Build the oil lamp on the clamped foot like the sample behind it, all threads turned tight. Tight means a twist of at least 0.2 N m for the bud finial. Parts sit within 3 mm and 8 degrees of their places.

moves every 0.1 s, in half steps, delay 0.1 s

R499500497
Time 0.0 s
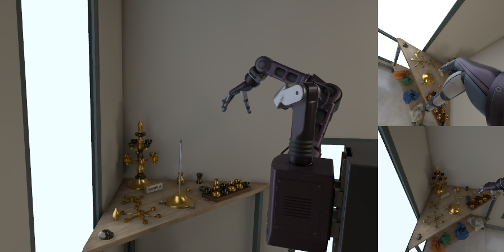C511 R546561634500600500405500532081t513490603i518589604m503590605r489590602l476588586e618542593

Rm500499500
Ri498500500m500484499r500491501l500498501
Ri496500500m500463488r500464495l502480506
Ri496500500m501453468r502447473l505455497
Ri497500500m502465463r502458456l506449473
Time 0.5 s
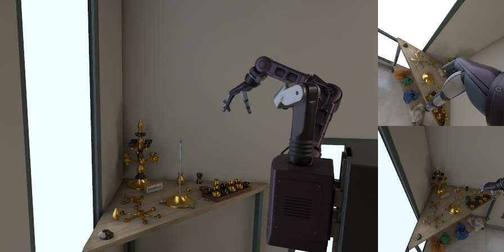C511 R546561634500600500405500532064t513490603i514589604m504544584r490542586l479553589e618542593

Rm501485474r502481463l503469461
Rl501490471
Rm500499495l500500487
Rm500500496r500500496l501500495
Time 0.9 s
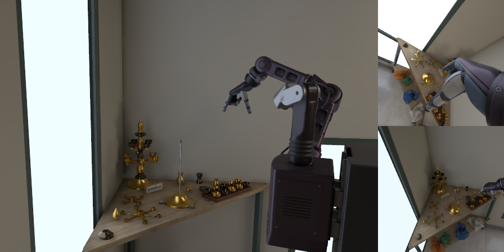C511 R546561634500600500405500532061t513489603i513589604m505536565r491533558l482532552e618542593

R496494498
R496484498r500500498e499486502
R499470497e499472502
R499456497e500460500
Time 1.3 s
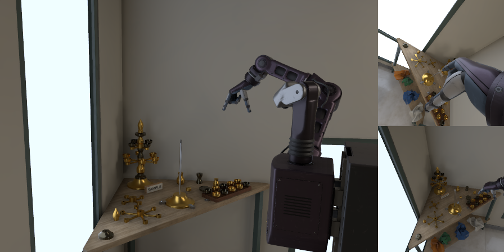C511 R546558634500600500405500532061t513489603i513589604m505537563r491533556l482533550e618540593

R499446497e496454500
R497448497e497454503
R497450497e499454502
R498454499e499456502
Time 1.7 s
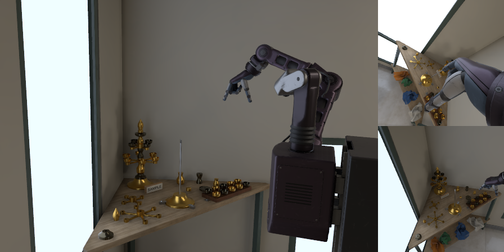C511 R546548634500600500405500532061t513489603i513589604m505537563r491533556l482533550e617531593

R498454499e499456502
R499454497e499456502
R497456497e501458503
R497456497e499456502
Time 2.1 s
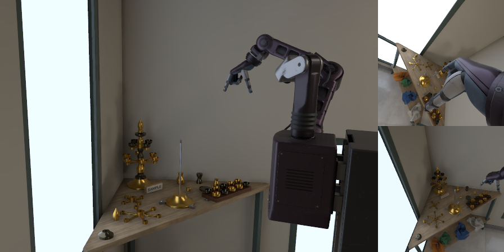C511 R546539634500600500405500532061t513489603i513589604m505537563r491533556l482533550e617522593

R496456498e499456502
R498456499e499456502
R499456497e501458503
R499462497e503460503
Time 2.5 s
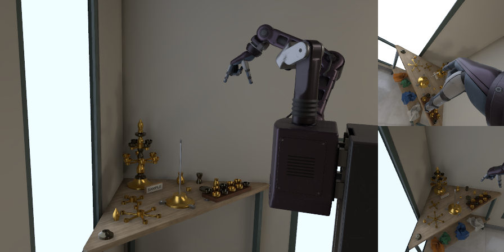C511 R546530634500600500405500532061t513489603i513589604m505537563r491533556l482533550e617513593

R497474497e506468502
hold
hold
hold
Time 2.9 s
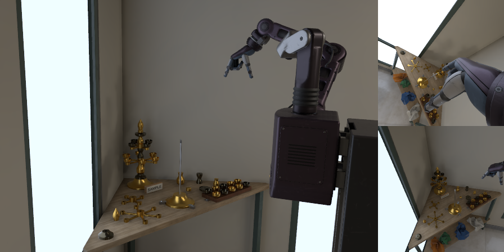C511 R546527634500600500405500532061t513489603i513589604m505537563r491533556l482533550e618509593

hold
hold
B501499498
B507496492
R498500499 B517491483
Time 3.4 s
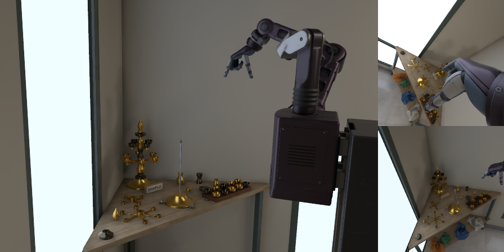C511 R546527634500600500405500532061t513489603i513589604m505537563r491533556l482533550e618509593

B528484473
B536478463
B544474454
B549471448
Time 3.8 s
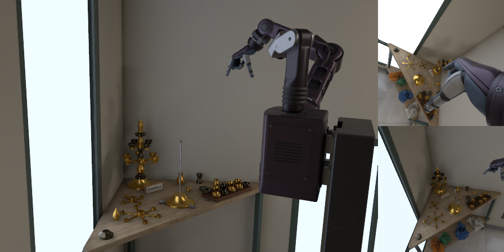C511 R549527652500600500410500543061t513489603i513589604m505537563r491533556l482533550e616509603

B553468444
B555465442
B556465441
B555466442
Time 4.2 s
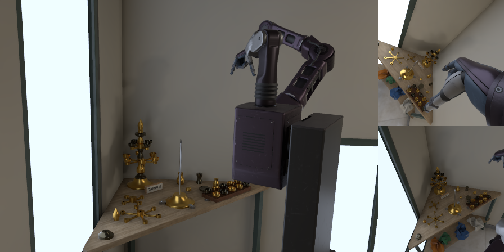C511 R557527674500600500417500556061t513489603i513589604m505537563r491533556l482533550e616509618

B552468445
B548471450
B541475456
B534480464
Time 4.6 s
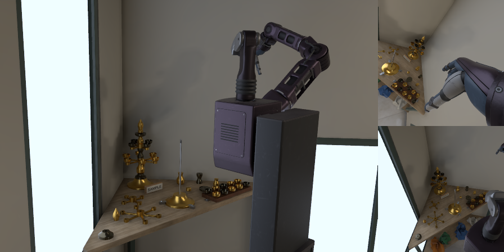C511 R570527700500600500428500570061t513489603i513589604m505537563r491533556l482533550e618509631

B525485474
B516491484
hold
hold
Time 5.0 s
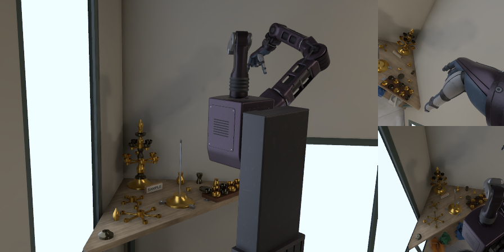C511 R576527707500600500432500573061t513489603i513589604m505537563r491533556l482533550e620509635

hold
hold
hold
hold
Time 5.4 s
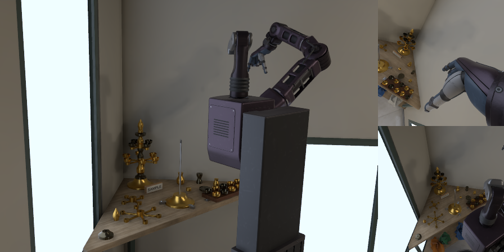C511 R576527705500600500432500573061t513489603i513589604m505537563r491533556l482533550e620509635

hold
hold
hold
R500502500
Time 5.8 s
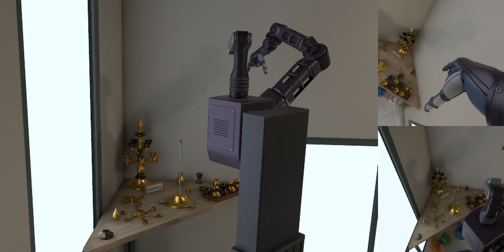C511 R576527706500600500432500573061t513489603i513589604m505537563r491533556l482533550e620509635

R508516506500504500500
R520538515497508501500
R534564523495512502500
R542592528492514503500e537556520
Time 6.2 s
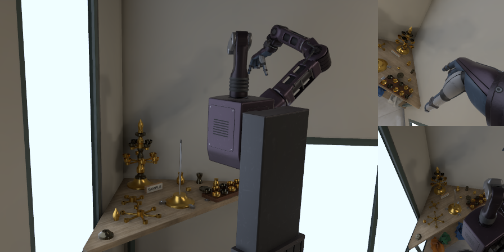C511 R580534708499600499435500576061t513489603i513589604m505537563r491533556l482533550e622512636

R541618532490514502500e543574526
R527644533488510502500e541586532
R505664530488506502500e534594538
R474674522491500501500e525602545
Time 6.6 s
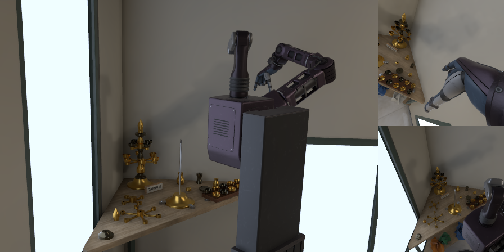C511 R586561715496600491441505581061t513489603i513589604m505537563r491533556l482533550e630528642

R441672512494492500500e513604553
R411664500496482498500e500600558
R382650488500474500500e483592567
R364626474504468502500e473584567
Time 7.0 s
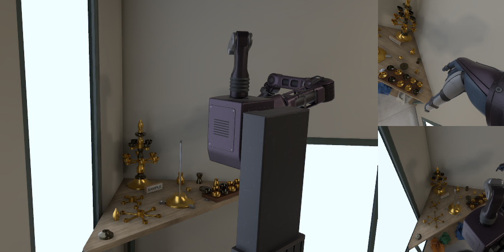C511 R571593715497599488433507574061t513489603i513589604m505537563r491533556l482533550e631548653

R356602462507464503500e462568566
R359576455511462505500e457550562
R370556448513462505500e453536556
R390538448513464505500
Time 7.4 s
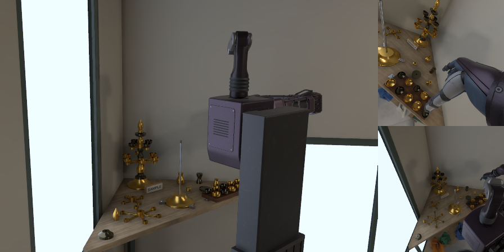C511 R547609709497600492418502558061t513489603i513589604m505537563r491533556l482533550e622559665

R410526450511470505500
R432516459509476504500
R456508471506484502500e482504518
R478504485504492502500e492498510
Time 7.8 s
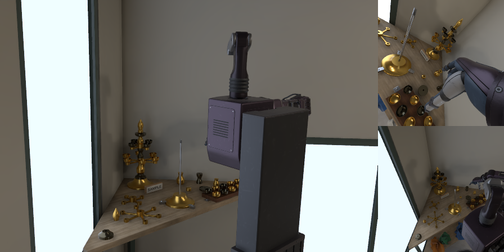C511 R530614701495600499409496541061t513489603i513589604m505537563r491533556l482533550e616562671

Re498496504
R499500497
hold
hold
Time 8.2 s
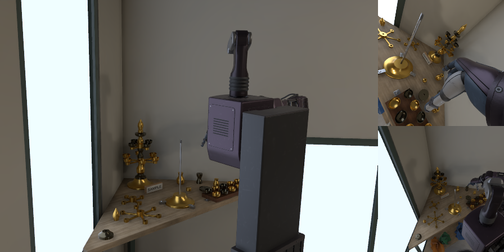C511 R529614699495600500408495539061t513489603i513589604m505537563r491533556l482533550e615561672

hold
hold
R497498497
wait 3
R482472480t500505501i500496501
R462444461
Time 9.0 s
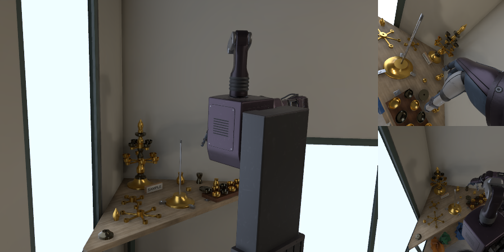C511 R528614699495600500408495539061t513490603i513589604m505537563r491533556l482533550e615561672

R440428445497500501500t500507501i500492501
R427436442496502500500t500507502i500492502
R411460444490502502500t500523502i500477502m501500498r500500498l500500498
R398486447488504504500t500508501i500493501m500500499r500500499l500500499
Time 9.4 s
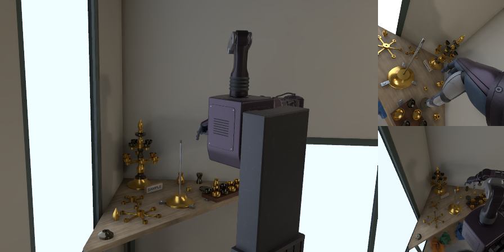C511 R517601689494600498408496540047t513498605i513579606m505537563r491533556l482533550e605562679

R391504449485504505500t501521499i501480499m500500498r500501498l500501498
R390508448486504507500t502533492i503468491m500500497r500500498l500500498e395520539
R390510446486504507500t500495499i500504499m500500501r500500501l500500501e392518531
R393512445486504507500t499477499i499525500
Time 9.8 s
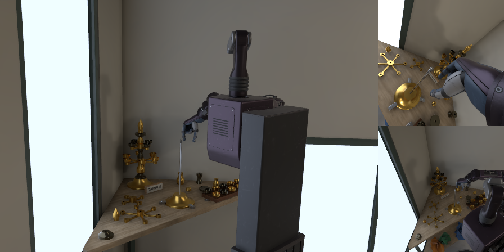C511 R493602678490599487410496543002t514528604i514549604m505537560r492533554l482533548e584566687

R397516440486504507500t499471501i499532501m500500502
R400522437486504507500i500515499m500500501
R405526432487504505500
R411530428489504506500
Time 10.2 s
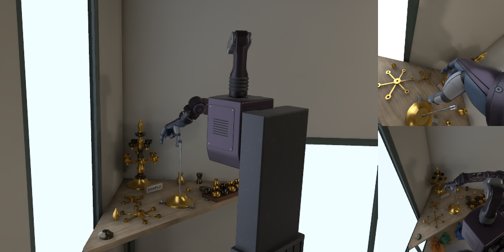C511 R473606665486596478411497545046t513500605i513580605m505537562r492533555l482533550e563573688

R415536422489504506500
R424540417489504506500e415540476
R432546413491504505500e420542469
R438550409491504505500e425548462
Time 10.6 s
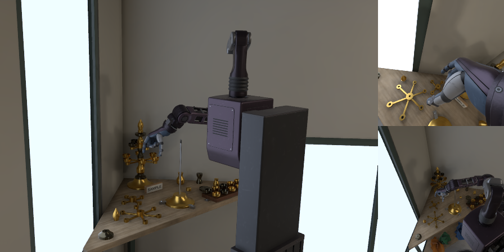C511 R459613652483594472412498548047t513499605i513580605m505537562r492533555l482533550e545581684

R443556407491504505500e430556454
R450558406493502506500e438556451
R455560404493502506500
R458562403494502504500
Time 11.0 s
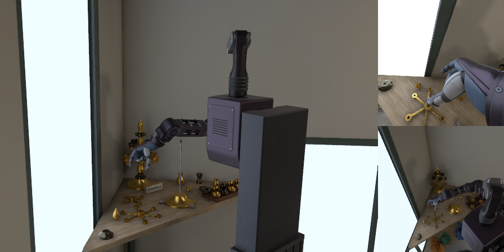C511 R448624634479592467413498549047t513499605i513580605m505537562r492533555l482533550e532592674

R460560403494502504500
R458562403494502504500
R458562403494504504500e455548425
R459562405494504504500e457542422
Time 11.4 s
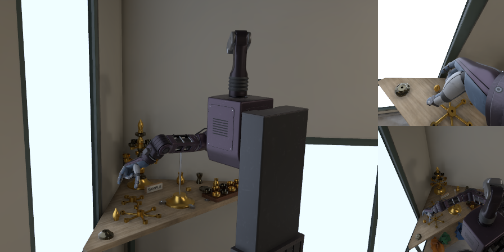C511 R440636615477590463414498551047t513499605i513580605m505537562r492533555l482533550e523602660

R459562405494502504500e463540418
R460564408494502504500e468538411
R467572422494502504500e478536417
R475580440e487532426
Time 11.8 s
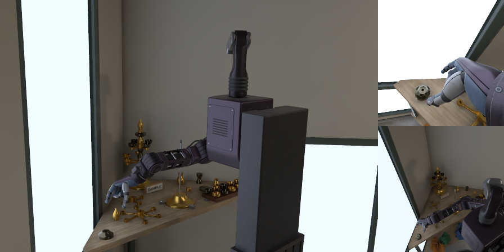C511 R431650595474587459415499552047t513499605i513580605m505537562r492533555l482533550e516610643

R487578464e497528445
R493564484499500502500e503520462
R499538497
hold
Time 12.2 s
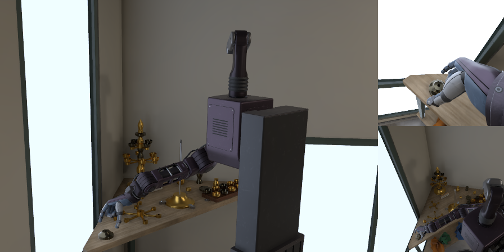C511 R429663591473587459415498553047t513499605i513580605m505537562r492533555l482533550e516614635

hold
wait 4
R502500501
hold
hold
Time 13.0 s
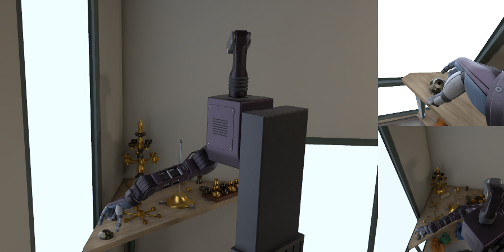C511 R429663591473587459415498553047t513499605i513580605m505537562r492533555l482533550e516614635

hold
R490522509498502499500
R482544517
R486550514
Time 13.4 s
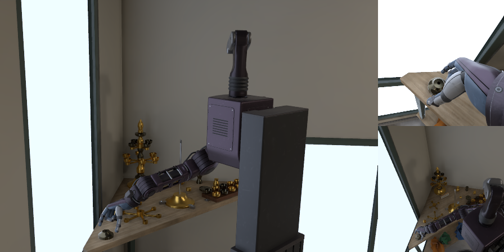C511 R427668593473587458415499553047t513499605i513580605m505537562r492533555l482533550e516614633

R494540504t500505500i500494500
R500524500t500511500i500488500
R500510500i500488500
R500506500t499511500
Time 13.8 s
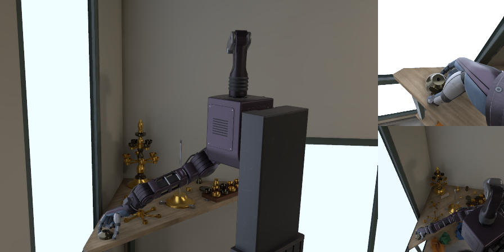C511 R427672593473586458415499553037t514504605i513571605m505537562r492533555l482533550e515615630

Rt498510500i499503500
Rt498501500i500497500
Rt499505500i501492500m500500498r500501498l500500499
Rt499508500i501487499m500500497r500500497l501500498
Rt498509500
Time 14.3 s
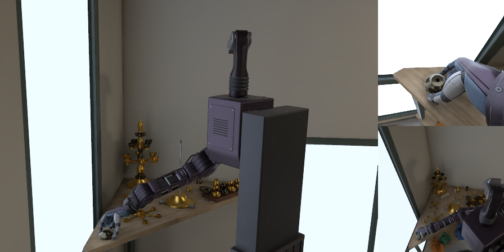C511 R426672593473586458415499553035t515505605i513568605m505537560r492534553l482533548e515615630

Rt498512500m500500497r500500498l501501498
R500490500i500490499r500500498l501500498
R502460501502502501500m500500497r500500498l500500498e498490525
R508428512
R527414535500502500500t501511499i501489499m500500497r500500498l500500498
